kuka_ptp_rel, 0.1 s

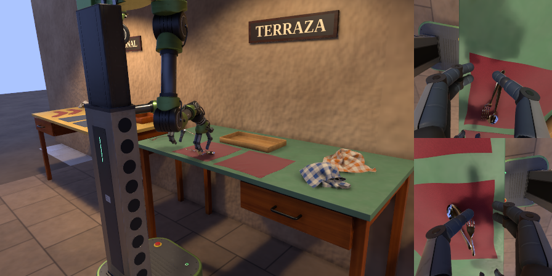R joints -32 -22 115 -24 -60 -141, 355 -94 864, 0 0 -100, -100 2 0, 32, tips 0 -25 145, 12 24 147, -12 24 147. L joints -23 -24 117 -20 -57 -148, 360 140 866, 0 1 -100, 100 7 0, 32, tips 0 25 146, 12 -24 147, -12 -24 147. Torso joints 728. Base. Camera -744 -1258 1355, 67 69 -26, 71 -70 -4

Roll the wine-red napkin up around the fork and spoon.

R: PTP_REL {A1 0.18, A2 -0.23, A3 0.18, A4 0.09, A5 0.12, A6 -0.17}
R: GRIP(31.9)
L: PTP_REL {A1 -0.43, A2 0.05, A3 -0.08, A4 -0.15, A5 -0.05, A6 0.22}
L: GRIP(31.6)
